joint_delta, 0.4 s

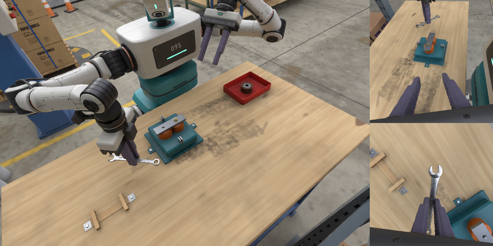R joints 126 70 -108 106 -74 102 -6, 403 -371 963, 0 0 -100, -67 75 0, 13. L joints 83 35 -31 133 -73 96 27, 296 40 1088, 18 -63 -75, -96 -28 0, 52. Torso joints 262. Camera 805 -408 1488, -58 35 -74, 60 79 -10

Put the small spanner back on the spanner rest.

R462518502415448492215488
